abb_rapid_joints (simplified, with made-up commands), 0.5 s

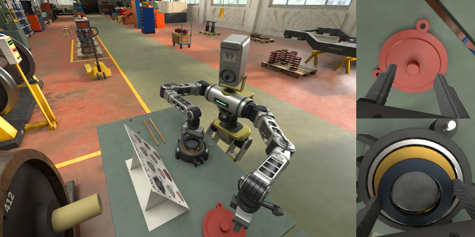R joints 99 12 -93 101 -81 87 63, 369 24 88, 0 0 -100, 44 -90 0, 103. L joints 96 47 -81 44 -96 102 105, 546 463 134, 0 -1 -100, 95 33 -1, 56. Torso joints 357. Base. Camera 888 539 774, -51 -64 -58, -78 62 0
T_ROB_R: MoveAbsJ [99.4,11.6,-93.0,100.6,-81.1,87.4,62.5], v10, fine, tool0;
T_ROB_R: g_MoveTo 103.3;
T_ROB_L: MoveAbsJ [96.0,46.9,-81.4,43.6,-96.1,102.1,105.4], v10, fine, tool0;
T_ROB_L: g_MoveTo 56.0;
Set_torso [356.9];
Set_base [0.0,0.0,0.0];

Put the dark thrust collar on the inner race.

T_ROB_R: MoveAbsJ [98.5,11.8,-93.8,101.5,-82.5,86.2,63.2], v30, fine, tool0;
T_ROB_R: g_MoveTo 96.7;
T_ROB_L: MoveAbsJ [96.0,47.0,-81.4,43.7,-96.1,102.1,105.5], v10, fine, tool0;
